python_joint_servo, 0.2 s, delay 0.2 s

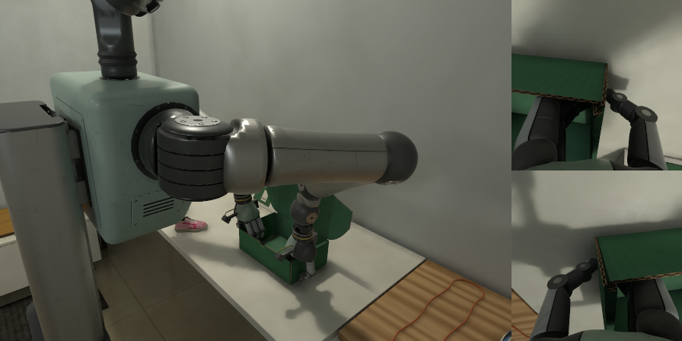R joints 87 24 -122 101 -52 -13 74, 479 -102 27, 9 6 -99, -1 100 6, 4, tips 0 -6 143, 23 16 146, 0 16 145, -23 16 146. L joints 83 36 -117 104 -50 -15 64, 480 138 29, 11 -15 -98, 1 99 -15, 17, tips 0 19 143, 23 -16 145, 0 -16 145, -23 -15 145. Torso joints 812. Base. Camera -161 -653 702, 59 71 -38, 78 -63 2
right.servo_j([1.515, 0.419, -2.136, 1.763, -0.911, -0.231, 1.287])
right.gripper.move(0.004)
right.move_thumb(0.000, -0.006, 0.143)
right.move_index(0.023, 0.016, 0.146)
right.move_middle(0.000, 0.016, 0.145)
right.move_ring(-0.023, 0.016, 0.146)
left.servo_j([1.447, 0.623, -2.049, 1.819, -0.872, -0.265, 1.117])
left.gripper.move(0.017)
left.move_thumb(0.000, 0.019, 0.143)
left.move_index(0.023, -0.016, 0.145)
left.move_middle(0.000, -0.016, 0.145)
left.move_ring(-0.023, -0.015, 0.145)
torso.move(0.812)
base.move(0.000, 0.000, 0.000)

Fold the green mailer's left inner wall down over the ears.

right.servo_j([1.515, 0.419, -2.135, 1.764, -0.910, -0.232, 1.289])
right.gripper.move(0.000)
right.move_thumb(0.000, 0.010, 0.134)
right.move_index(0.023, 0.011, 0.145)
right.move_middle(0.000, 0.008, 0.143)
right.move_ring(-0.023, 0.008, 0.143)
left.servo_j([1.443, 0.613, -2.050, 1.808, -0.877, -0.259, 1.120])
left.gripper.move(0.001)
left.move_thumb(0.000, 0.003, 0.136)
left.move_index(0.023, -0.007, 0.142)
left.move_middle(0.000, -0.007, 0.142)
left.move_ring(-0.023, -0.006, 0.142)
